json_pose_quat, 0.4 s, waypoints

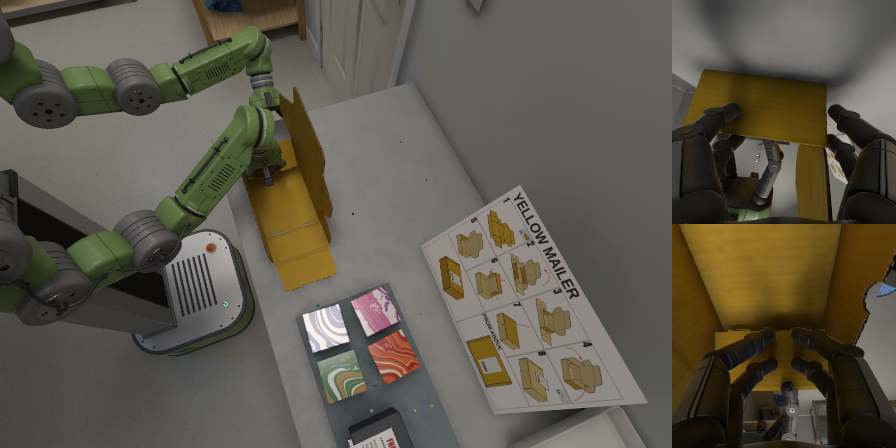R 463 44 63, 0 24 -97, -100 1 0, 16, tips 19 -16 146, 18 16 146, -18 15 146, -18 -15 146. L 514 104 62, -9 -78 -62, 99 -2 -11, 93, tips 19 55 147, 18 -54 147, -18 -54 147, -18 56 146. Base. Camera 447 -481 885, 16 34 -93, 93 -36 3
{"right": {"position": [0.463, 0.044, 0.063], "rotation": [0.087, -0.697, 0.706, 0.086], "gripper": 0.016, "thumb": [0.019, -0.016, 0.146], "index": [0.018, 0.016, 0.146], "middle": [-0.018, 0.015, 0.146], "ring": [-0.018, -0.015, 0.146]}, "left": {"position": [0.514, 0.104, 0.062], "rotation": [0.266, 0.625, 0.648, -0.344], "gripper": 0.093, "thumb": [0.019, 0.055, 0.147], "index": [0.018, -0.054, 0.147], "middle": [-0.018, -0.054, 0.147], "ring": [-0.018, 0.056, 0.146]}, "base": [0.000, 0.000, 0.000]}

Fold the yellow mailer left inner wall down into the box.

{"right": {"position": [0.463, 0.048, 0.033], "rotation": [0.126, -0.692, 0.700, 0.124], "index": [0.018, 0.016, 0.147], "middle": [-0.018, 0.016, 0.147], "ring": [-0.018, -0.017, 0.147]}, "left": {"position": [0.512, 0.104, 0.062], "rotation": [0.277, 0.590, 0.639, -0.407], "gripper": 0.092, "index": [0.018, -0.053, 0.148], "middle": [-0.018, -0.056, 0.146], "ring": [-0.018, 0.052, 0.147]}}
